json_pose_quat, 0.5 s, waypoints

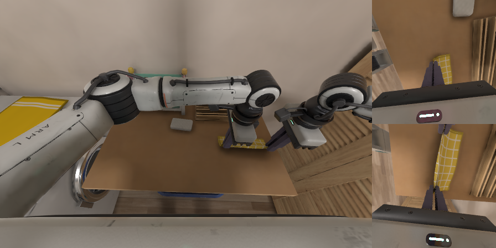R 365 -319 47, 4 0 -100, 100 -7 4, 7. L 377 -156 46, 5 0 -100, 100 -6 5, 3. Base. Head 0 52. Camera 145 0 466, 62 0 -79, 0 -100 0
{"right": {"position": [0.365, -0.319, 0.047], "rotation": [0.017, 0.731, 0.682, 0.015], "gripper": 0.007}, "left": {"position": [0.377, -0.156, 0.046], "rotation": [0.018, 0.728, 0.685, 0.017], "gripper": 0.003}, "base": [0.000, 0.000, 0.000], "head": [0.000, 0.908]}

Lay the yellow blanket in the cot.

{"right": {"position": [0.401, -0.271, 0.134], "rotation": [0.035, 0.729, 0.683, 0.035]}, "left": {"position": [0.411, -0.108, 0.135], "rotation": [0.036, 0.727, 0.684, 0.032], "gripper": 0.000}}
